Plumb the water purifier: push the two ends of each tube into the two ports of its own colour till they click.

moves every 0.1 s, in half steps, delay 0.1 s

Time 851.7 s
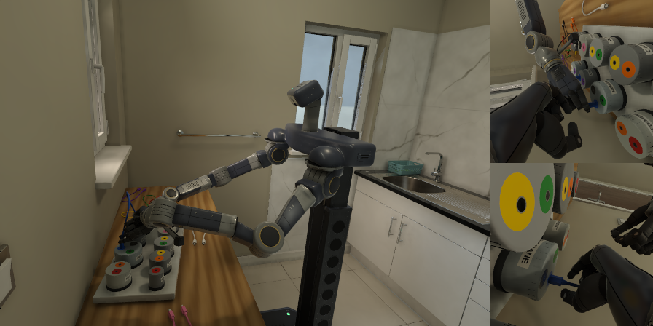C515 R396638474418546467533492406013t515527624i515567625m506543571r490541562l478539557e477606574 L414622455424564505493500400008t517469606i518437607m507456574r490460566l478461559e523604428

R502500501t500499500i500501500m500500502r500500502
Rm500500502
Rr500500502e505508491
R503496502e510518490
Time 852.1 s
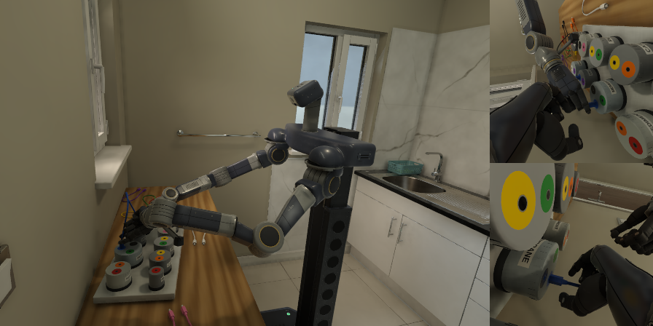C515 R396639474418546467533492406019t515523624i515570625m506543574r490541564l478539559e477606574 L414622455424564505493500400011t517472607i518435608m507456574r490460567l478461560e523604428

Rr500499501e512522486
Rr500499501e513522485
R512496507e516524496 L502492501499498497500
R537488516e514522529 L501478503502492489500
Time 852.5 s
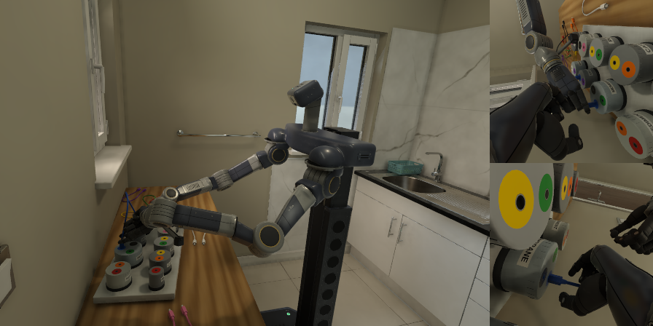C515 R396639474418546467533492406019t515523624i515570625m506544574r490540566l478539559e479610572 L414622455424564505493500400011t517472607i518435608m507456574r490460567l478461560e523604428

R560478528e510516559 L501460505502484480500
R583476536e517518574 L500444507503478471500
R597478540 L499436506503474467500
R602478540 L498434503504472465500
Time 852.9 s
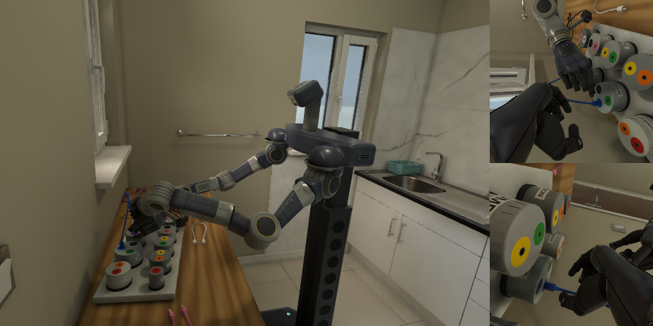C515 R413634481417546467533492406019t515523624i515570625m506544574r490540566l478539559e485617588 L414612455438578496509502400011t517472607i518435608m507456574r490460567l478461560e518593427

R600480539 L498434503504470465500e459414515
R600480539 L498432503506470466500
R599480541 L504438509507470467500
R597478544502498497500 L518454524511468469500
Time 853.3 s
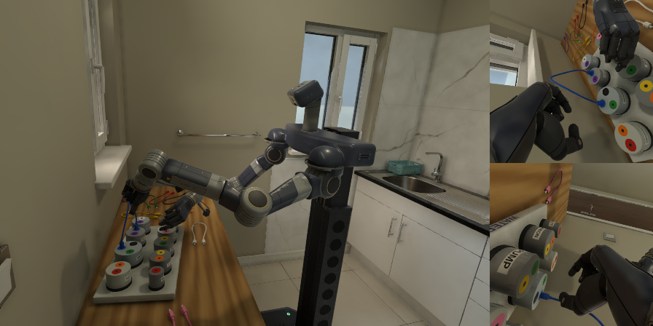C515 R434629489417546467533492406019t515523624i515570625m506544574r490540566l478539559e500629596 L414599456462592488531501405011t517472607i518435608m507456574r490460567l478461560e510576431

R591482550505494491500 L535470539513464473500
R581488563511486481500 L547484550514464476500
R573496574519476472500 L552492553513462477500
R562502584522468469500 L554492559514462480500
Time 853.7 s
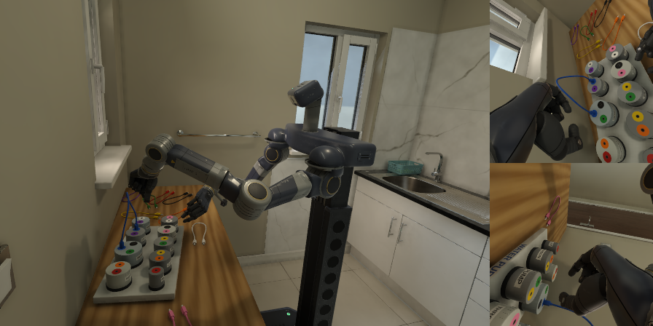C515 R451626500424555464539493408019t515523624i515570625m506544574r490540566l478539559e508631602 L422595464481598489553501415011t517472607i518435608m507456574r490460567l478461560e511575430

R557504590521466471500 L556492560513460485500e516506479
R558504591517464478500 L557492561512460486500e519502479
R561504590511462488500 L560490560513460489500
R563506591505462499500 L560490560511460493500
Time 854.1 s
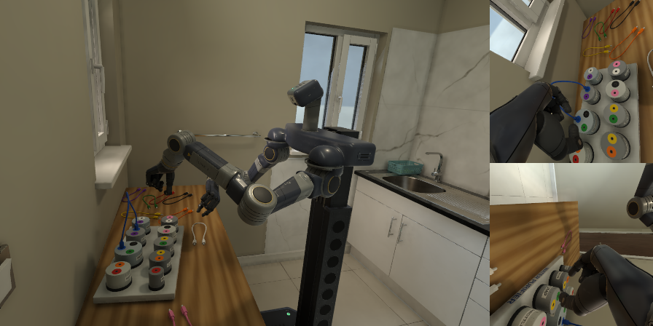C515 R466628521447572455562497422019t515523624i515570625m506544574r490540566l478539559e513623619 L436593479496600496578501437011t517472607i518435608m507456574r490460567l478461560e515576425

R562508593496464507500 L558492559508462493500
R559510594488464514500 L558492559506462494500
R558510588483464518500 L554490554504464498500
R551508576480468519500 L546492545503470499500
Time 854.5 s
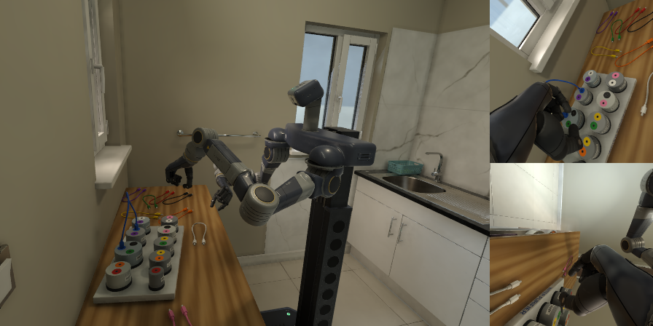C515 R477630538453565440578499438019t515523624i515570625m506544574r490540566l478539559e530627623 L447591490499600499591500458011t517472607i518435608m507456574r490460567l478461560e516576424

R537506556482476515500e565510496 L532496532503478499500e493478508
R519504527489488507500e527502502 L516498516501488498500
Re502500504
hold
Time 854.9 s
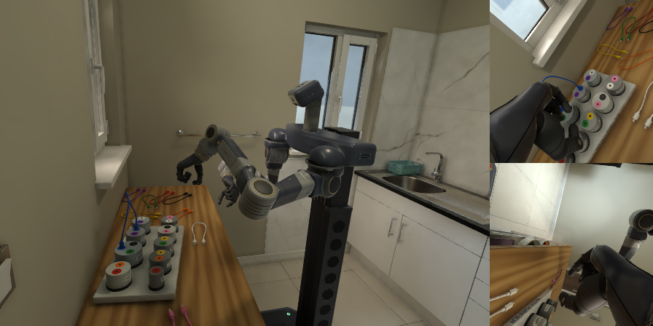C515 R484630547457554428586500449019t515523624i515570625m506544574r490540566l478539559e545630622 L453591496500600500596500471011t517472607i518435608m507456574r490460567l478461560e514572426

L502498497
hold
hold
L505498499
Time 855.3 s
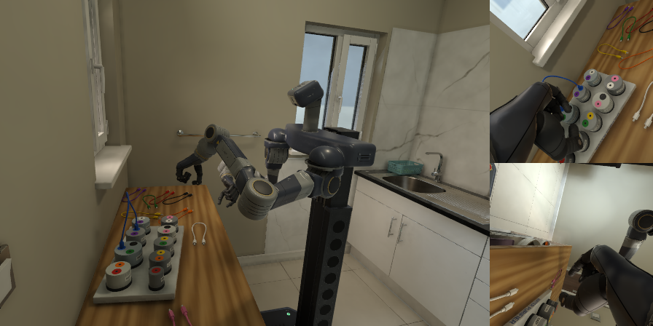C515 R484630547457554428586500449019t515523624i515570625m506544574r490540566l478539559e545630622 L453591495500600500596500471011t517472607i518435608m507456574r490460567l478461560e514572426

R503500499
hold
L503500499
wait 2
B501494497
